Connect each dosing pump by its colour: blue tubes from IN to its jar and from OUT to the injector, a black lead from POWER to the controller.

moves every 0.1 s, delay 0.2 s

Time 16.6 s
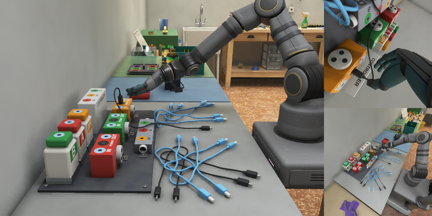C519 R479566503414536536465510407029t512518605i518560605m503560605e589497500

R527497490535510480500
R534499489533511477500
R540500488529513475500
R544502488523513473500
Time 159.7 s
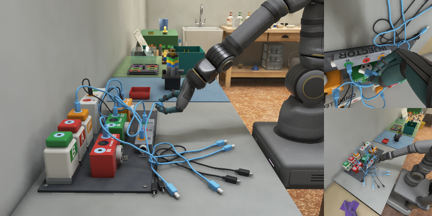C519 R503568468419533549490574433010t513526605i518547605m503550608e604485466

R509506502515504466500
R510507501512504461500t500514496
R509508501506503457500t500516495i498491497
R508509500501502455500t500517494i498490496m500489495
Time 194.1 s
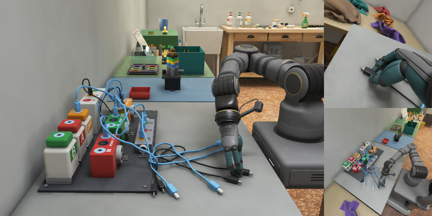C519 R551594421529595487458500409008t513529604i518550606m503548605e576543524

R497450501
R494437500501503503500e505470496
R491432499505508507500e510449492
R488435497510514513500e516432486
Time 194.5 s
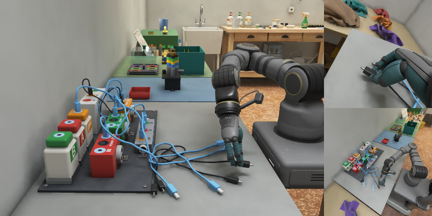C519 R550581421528595487458500409007t513529604i517550606m504548605e577540524

R486444496514521519500
R483454494517525524500
R480462492519527527500
R475469491521527528500
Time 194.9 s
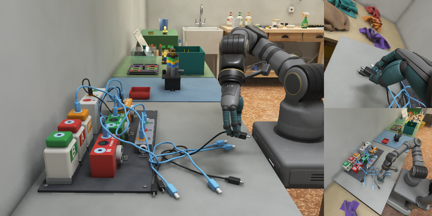C519 R546565421513599494444503417007t513529604i517550606m504548605e583518518

R469474490522526529500
R462478490523525529500
R457482489523523529500
R454487489523520528500
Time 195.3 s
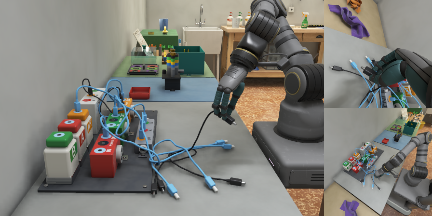C519 R537555419486597517422500437007t513529604i517550606m504548605e591496500

R453491490522517526500
R455495491521513522500
R457497493519511519500
R455499494519509518500e528513400
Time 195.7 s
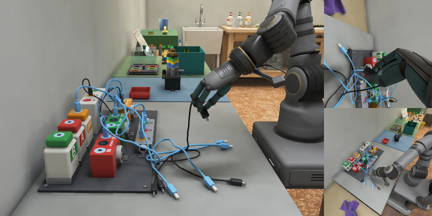C519 R522551417466583545412489454007t513529604i517550606m504548605e599485470

R448501494520508518500
R437504493523506518500
R426509493527504518500
R418517496529502514500e464566418
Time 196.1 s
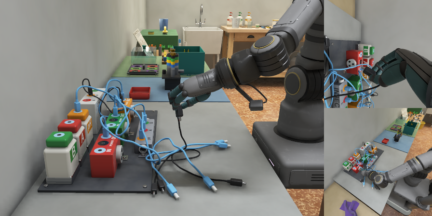C519 R508550415458564564410481460007t513529604i517550606m504548605e606491438

R415524500529499508500e449567438
R418530510524496498500e442555465
R426534524516495487500
R442533534509495483500
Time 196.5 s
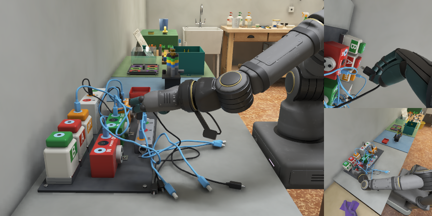C519 R484554413452535580412481456007t513529604i517550606m504548605e593510416

R463527539
R480518533501498492500
R492510522
hold
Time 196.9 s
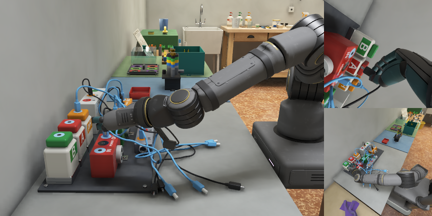C519 R467564422454533582413498451007t513529604i517550606m504548605e580515418

hold
hold
hold
hold
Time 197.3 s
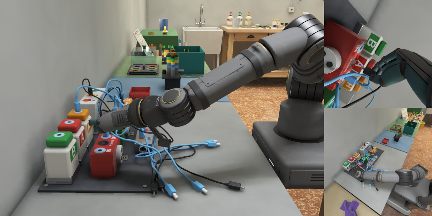C519 R466566426454534582413500451007t513529604i517550606m504548605e579515419

hold
R500503501502500503500
R500506501503500506500
R501509500505500508500
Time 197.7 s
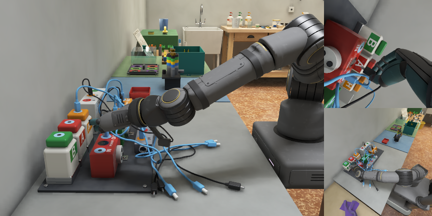C519 R466566426454534582413500451007t513529604i517550606m504548605e579515419

R501510500505500508500
R501510500504500506500e506521485
R500509501502500504500e504517489
R500510501e502512493
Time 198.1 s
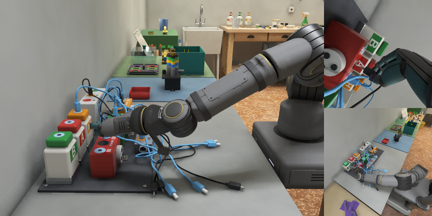C519 R466568426452526584413495451007t513529604i517550606m504548605e581521414

R499509501
R500507501
R501504500
hold
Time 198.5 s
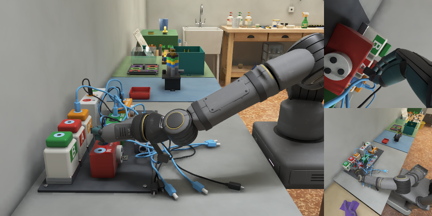C519 R466571426451525584413494451007t513529604i517550606m504548605e581524412

hold
R500501501
R500501501
hold
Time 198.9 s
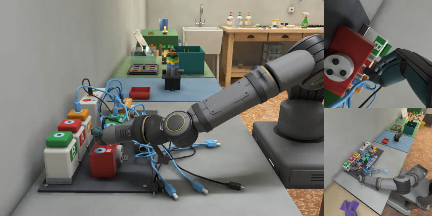C519 R466572425451525584413494451007t513529604i517550606m504548605e581524412

hold
R500503501t502522491i499484493m500493496
R500506502t503526489i499482492m500492496
R501510502t503526488i499481492
R501514503
R502517503m501492496
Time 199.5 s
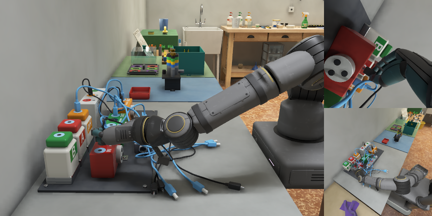C519 R466573426451524584413494451006t513530604i516550605m503547605e581525412

R502518504
R503516502
R503516501
R503515500
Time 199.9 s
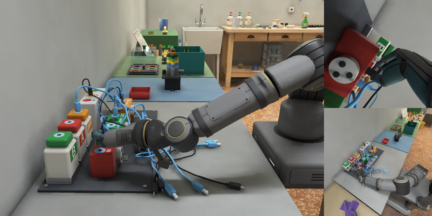C519 R467574426451523584413492451006t511532603i518552606m503550606e581527411

hold
R498501501500500500500
hold
hold
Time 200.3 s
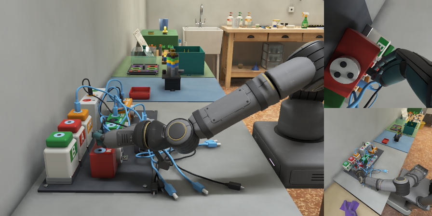C519 R467574426451523584413492451006t511533603i518553606m502551606e581527411

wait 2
R500501501
R499500501
hold
R499499501
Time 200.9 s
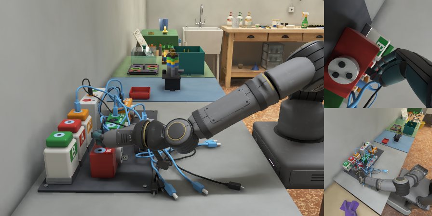C519 R466574426450522584413492451006t512532603i518552606m504550605e581527411

R499501500499500497500
R499501500499500495500
R499499500
R499497500
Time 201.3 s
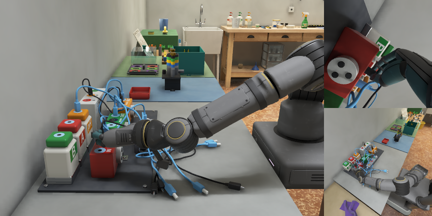C519 R466574426451523584413493451006t512531604i518551606m504549605e581526412

R499496500
hold
hold
hold
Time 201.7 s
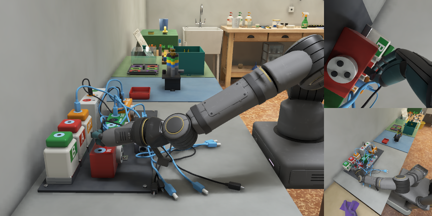C519 R466573426452525584413495451006t513531604i518551606m504548605e580524413

hold
Rt502517493i498486494m500495497
Rt500503498i499497497m500502499
Rt499493500i499505499m500508500
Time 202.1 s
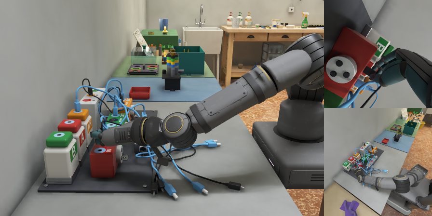C519 R466573426452525584413495451006t513531604i519551606m504548605e580524413

Rt499492501i500506500m500509501
Rt499492501i500506500
Ri500503500m500503500
Rt500498500
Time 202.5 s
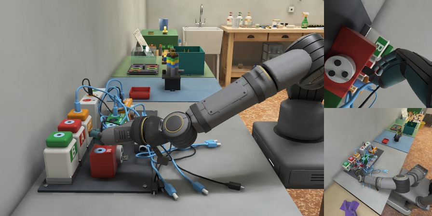C519 R466573426451525584413495451018t513524604i518555605m504556605e580524413

hold
Rt500501500i500499500
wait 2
R503498496t500496500i500503500m500503500
R506495490t500496500i500504500
R511491482
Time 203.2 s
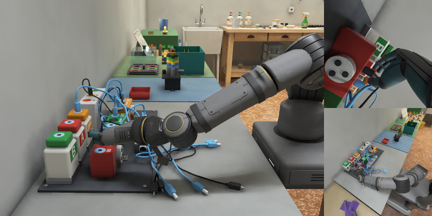C519 R466573425452525584413495451022t513522605i518557605m504558605e580524413

R514487476498500499500
R517484475492498493500
R518482478484496488500
R519484483475492485500e512453528
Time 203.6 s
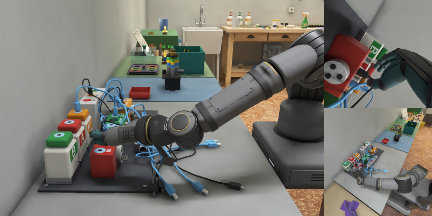C519 R470570419452528583413495451029t513519605i518560605m504560605e582520414

R520486488467490485500e514451534
R523490491463489485500
R526493493461489484500
R530496494461488484500
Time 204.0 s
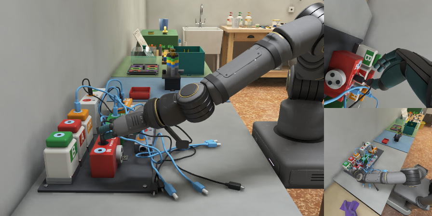C519 R476566413451558566417493445029t513518605i518560605m504560605e586505423

R535499494460487484500
R541502494460487485500
R548507493460487486500
R554514492460487488500e517483532
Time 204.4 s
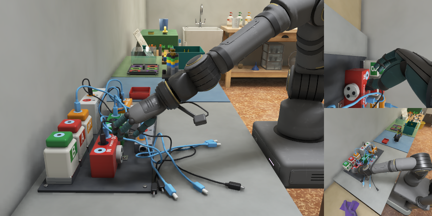C519 R486567410457586529423482439029t513518605i518560605m504560605e590493439

R558521491461487489500e513489522
R555529491464489492500e505496508
R547534492469492495500
R531536494475496499500
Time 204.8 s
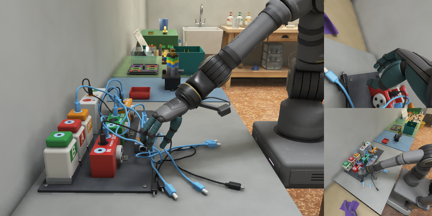C519 R503573405467593486428466439029t513518605i518560605m504560605e594488447

R515534497481498502500
R504524500
R500514501494500502500
hold
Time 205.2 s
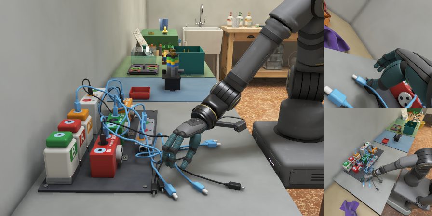C519 R511583403469588463431453446029t513518605i518560605m504560605e590493438

hold
hold
hold
R495507499
